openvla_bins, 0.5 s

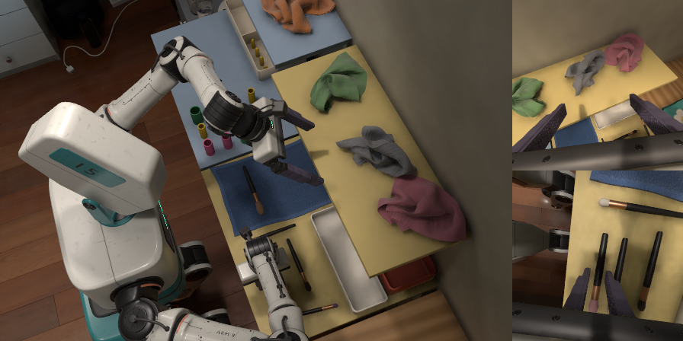R 30 310 1535, 8 47 88, 93 -35 9, 30. L 120 -39 1203, 70 28 66, 9 88 -47, 128. Base. Camera 1515, -9 -47 -88

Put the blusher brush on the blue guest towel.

129 128 129 128 128 128 54 128 128 128 128 128 128 255 128 128 128
